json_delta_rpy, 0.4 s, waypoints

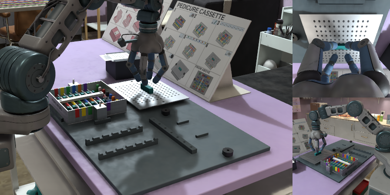R 644 84 75, 0 0 -100, 70 71 0, 36, tips 0 -28 157, 28 0 157, 0 28 157, -28 0 157. Base. Camera -19 -1006 544, 48 79 -39, 86 -51 2

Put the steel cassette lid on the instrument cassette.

{"arm": {"position": {"x": 0.1, "y": -0.1, "z": -28.8}, "thumb": {"thumb_x": 0.0, "thumb_y": -0.1, "thumb_z": 0.0}, "index": {"index_x": 0.6, "index_y": 0.0, "index_z": -0.1}, "middle": {"middle_x": 0.0, "middle_y": -0.4, "middle_z": 0.0}, "ring": {"ring_x": -0.3, "ring_y": 0.0, "ring_z": -0.1}}, "base": {"forward": 0.1, "left": 0.0, "turn_left": 0.0}}
